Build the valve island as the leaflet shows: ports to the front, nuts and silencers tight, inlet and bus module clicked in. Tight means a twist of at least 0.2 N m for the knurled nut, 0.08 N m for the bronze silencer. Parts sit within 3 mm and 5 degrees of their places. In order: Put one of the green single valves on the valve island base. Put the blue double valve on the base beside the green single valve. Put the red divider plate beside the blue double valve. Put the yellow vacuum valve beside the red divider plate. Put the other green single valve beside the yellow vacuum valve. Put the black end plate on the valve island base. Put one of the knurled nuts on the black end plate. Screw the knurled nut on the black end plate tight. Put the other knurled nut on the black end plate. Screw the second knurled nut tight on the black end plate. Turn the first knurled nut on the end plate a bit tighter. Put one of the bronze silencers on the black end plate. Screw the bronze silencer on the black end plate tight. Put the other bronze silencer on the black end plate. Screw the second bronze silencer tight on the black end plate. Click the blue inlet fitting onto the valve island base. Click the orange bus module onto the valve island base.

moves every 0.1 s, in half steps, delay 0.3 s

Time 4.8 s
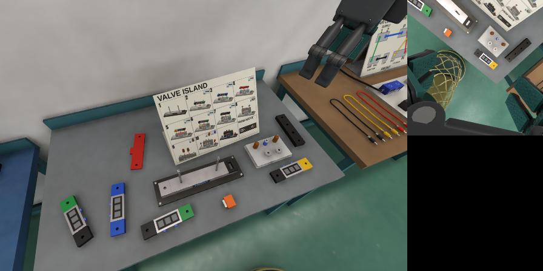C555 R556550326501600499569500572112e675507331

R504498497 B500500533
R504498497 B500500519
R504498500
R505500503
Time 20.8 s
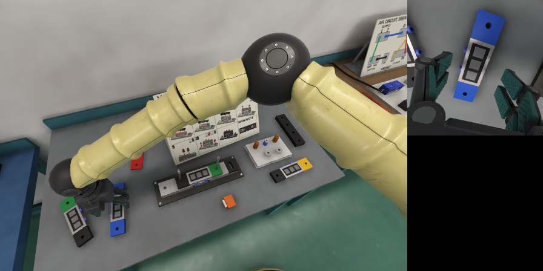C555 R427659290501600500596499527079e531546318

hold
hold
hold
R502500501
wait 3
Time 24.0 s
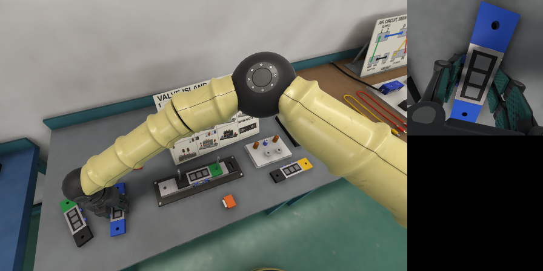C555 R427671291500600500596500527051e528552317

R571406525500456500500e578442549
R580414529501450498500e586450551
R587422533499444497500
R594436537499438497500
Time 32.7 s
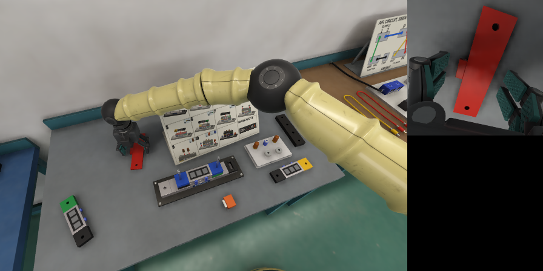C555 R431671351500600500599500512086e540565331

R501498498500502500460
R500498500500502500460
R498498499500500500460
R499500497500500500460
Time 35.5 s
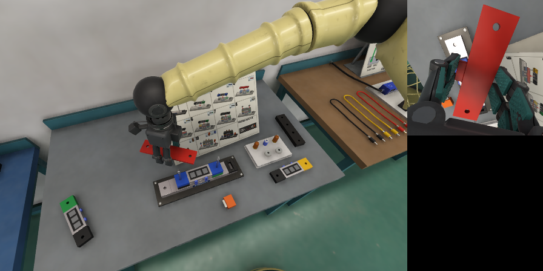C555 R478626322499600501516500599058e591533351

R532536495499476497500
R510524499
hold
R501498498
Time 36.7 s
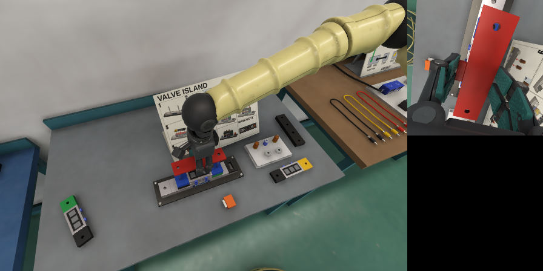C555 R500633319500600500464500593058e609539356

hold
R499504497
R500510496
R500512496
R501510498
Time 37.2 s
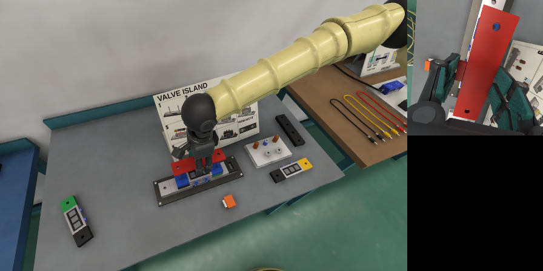C555 R500633319500600500464500593058e609539356

R500510500
R498510499
hold
hold
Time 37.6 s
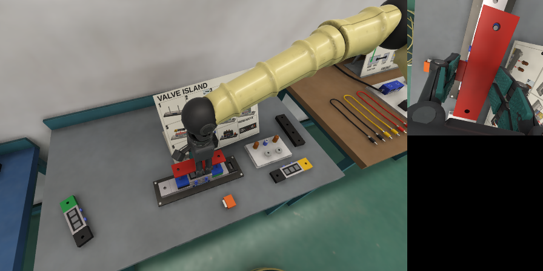C555 R500636318500600500464500593058e608540356

hold
R501514498
R499534497
R498552499e488526505
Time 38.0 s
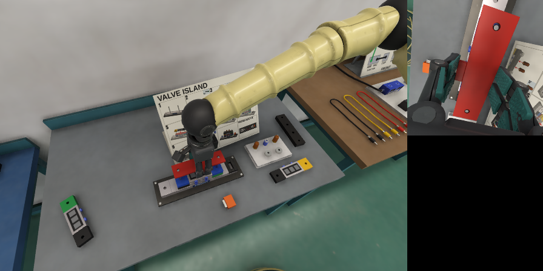C555 R500637319500600500464500593058e607540356

R498562499e487532507
R498556499499500502500
R498542499
R498528499
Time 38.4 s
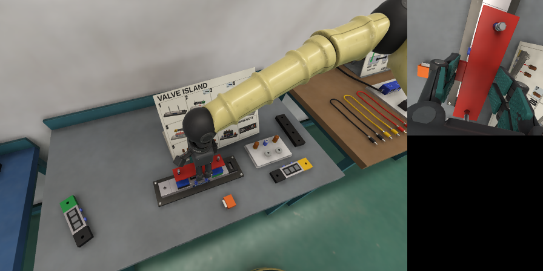C555 R500646318500600500464500593058e606543357

R498518499
R498508499
hold
hold
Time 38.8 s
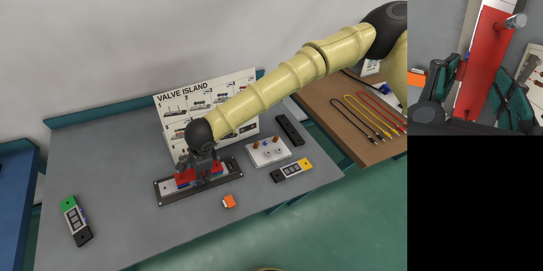C555 R500655319500600499465501593058e603547358

R499502497500500500522
hold
hold
R498500499
hold
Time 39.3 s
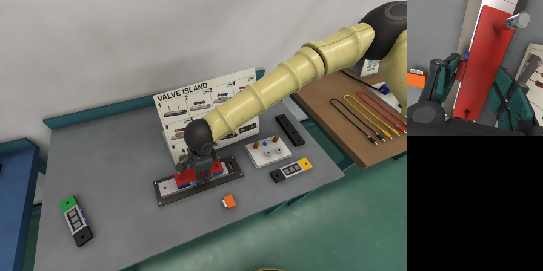C555 R500655319500600499465501594059e603547358

hold
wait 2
R503498499
hold
hold
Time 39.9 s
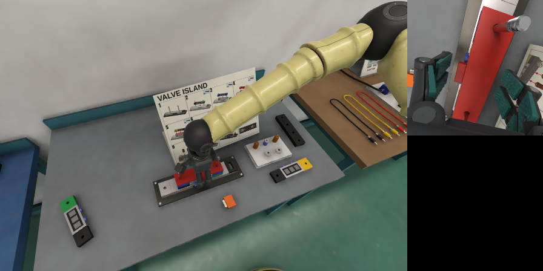C555 R500655318500600499465501593080e602547357

hold
R500476500
R502456501502506501500e516488500
R511454508502528501500
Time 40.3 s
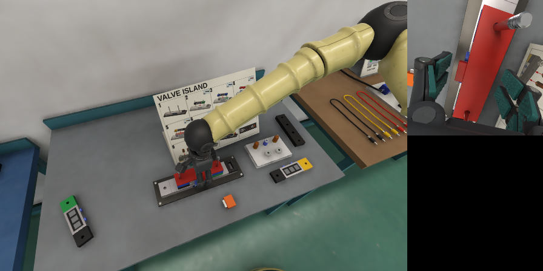C555 R500655318500600499465501594080e603547358

R528468515500554500500
R554486518498574499500e562498507
R578506515498584499500e581512510
R594514512500588500500e595518509
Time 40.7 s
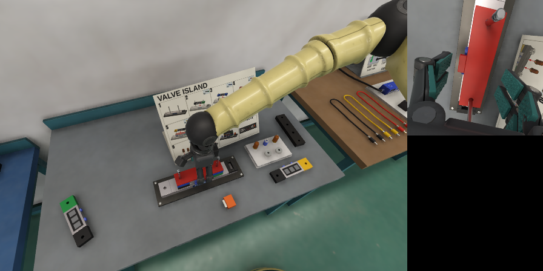C555 R502648320500600500479500598080e606545358

R595514510500588500500e599522506
R595514510498588499500e606526503
R597516509498588499500e604536497
R597516509498588499500e609546493
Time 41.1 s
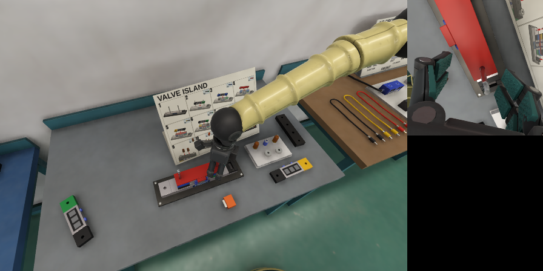C555 R519648323499600500541500591080e623546359

R599514510498588499500e612552486
R599514510498590499500e621558479
R598514508499590497500e617568473
R598514508499588497500
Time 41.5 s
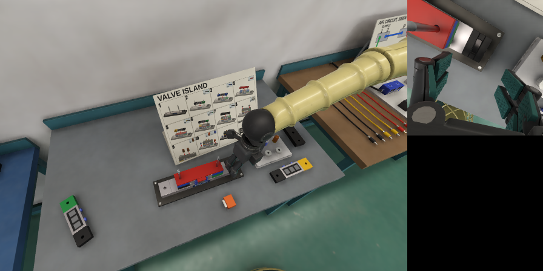C555 R540652326499600500589501546080e647554359

R599516510501588498500
R598514512501586498500
R595514510498584499500
R593514509498584499500
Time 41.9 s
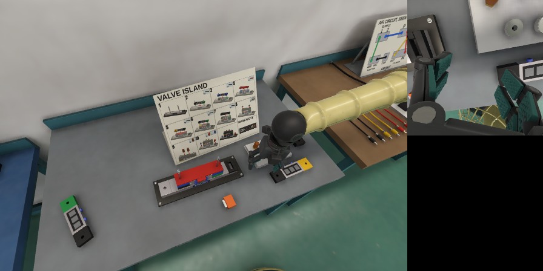C555 R562655328499600500598501481080e674570352

R593514509499584497500e599588415
R579512509499570497500e578566424
R558508506501552498500
R532506504501528498500
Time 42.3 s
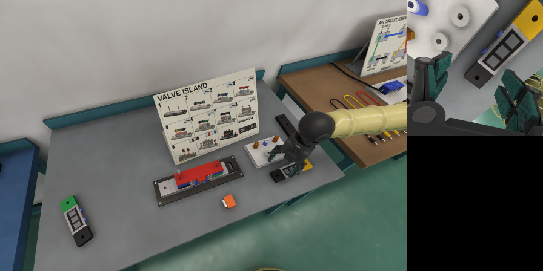C555 R583658330499600500567500426080e701592337

R511502501501510498500
hold
hold
R501510498501500498490
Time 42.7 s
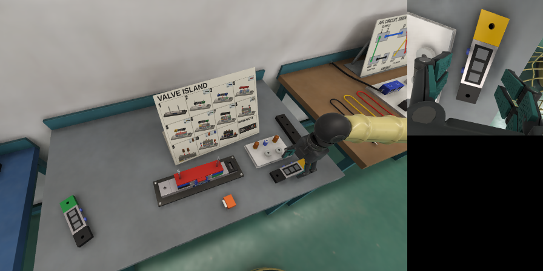C555 R593659331499600500539500408080e714604323

R502522496
R501528498
R501526498
R500524500
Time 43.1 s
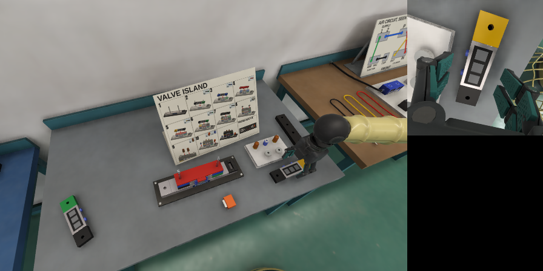C555 R594661331500600500539500408071e714603323

R498524499
R498522499
R501520498
R501512498
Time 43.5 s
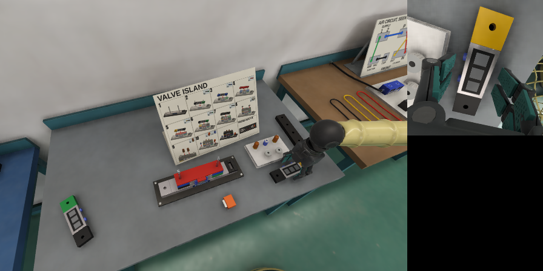C555 R594667331500600500539500408070e714603324

hold
hold
R498500499500500500460
R498500499500500500460
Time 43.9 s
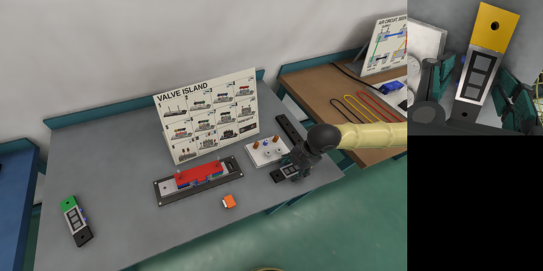C555 R594671331500600500539500408070e713602324

R500498500500500500460
R500500500500500500460
R498500499500498500490
R498500499500498500490
R500500500500500500490
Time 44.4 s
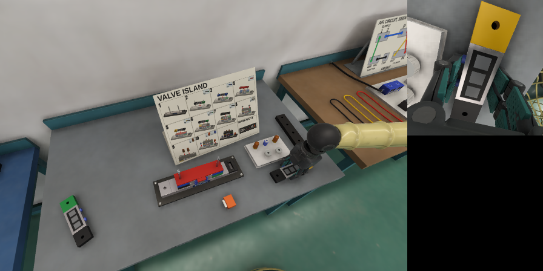C555 R594671331500600500539500408051e713602324

hold
hold
hold
hold
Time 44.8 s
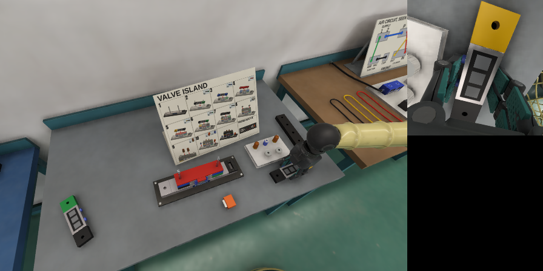C555 R594671331500600500539500408051e713602324

R494478499500494500500
R482456499500484500500
R457432504501462498500
R433418507501440498500
R413420510501424498500
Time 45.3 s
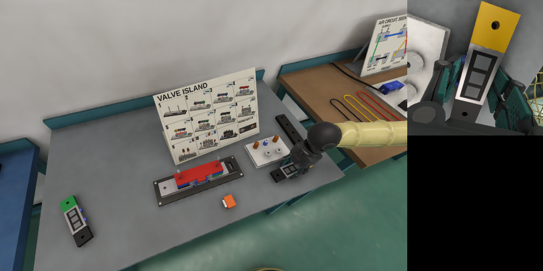C555 R593668331500600500542500409051e713602324

R406428510500416500500
R406434510500412500500
R408440507500414500500
R407446504502414501500
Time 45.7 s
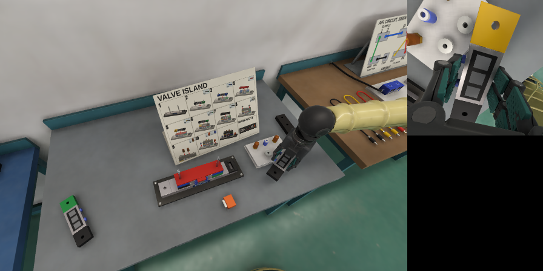C555 R577652333501600501579500439051e700590338

R406452501502414501500
R408458498499414502500
R408462493499414502500
R409470487502414501500
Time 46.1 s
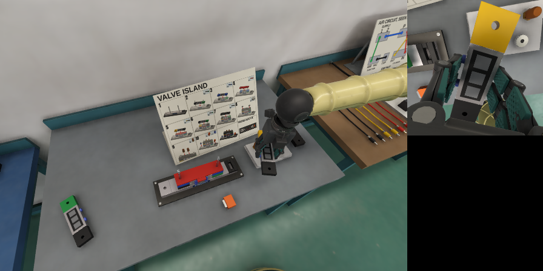C555 R557640334501600501600499501051e678571351

R409476483502414501500
R410482476502414501500
R412486473500414500500e399462507
R412492468500414500500e400476505
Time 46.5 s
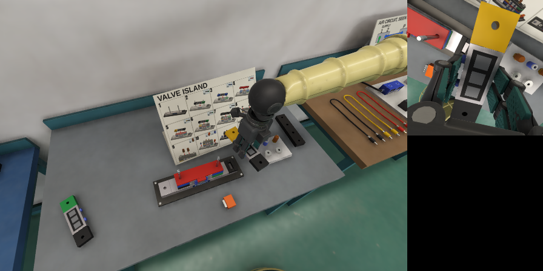C555 R537633333500600500579499562051e656554357

R413498467501414503500
R412502466501414503500
R416502466502416501500e405486494
R433506473500434500500
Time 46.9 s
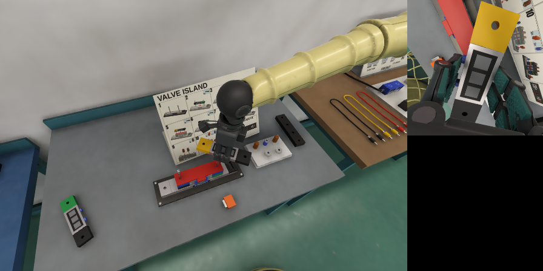C555 R518631327501600500525500597051e633544358

R455510482499456502500
R480506491501478503500
R496500498
R503498499500500500500
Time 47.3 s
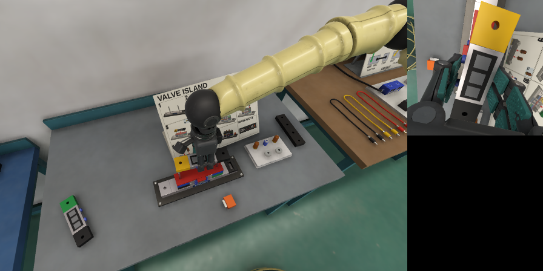C555 R501632320501600500470500595051e612540357

hold
R500498500500500500500
R500500500
R499504497
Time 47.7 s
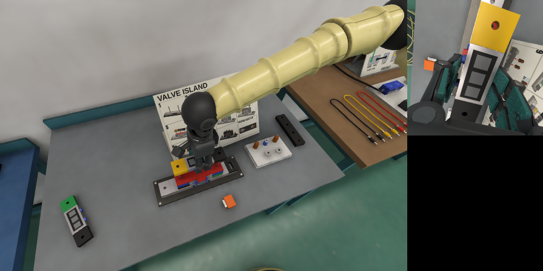C555 R500633320500600500464500593051e609540357

R500508496
R500512496
R501512498
R500510500
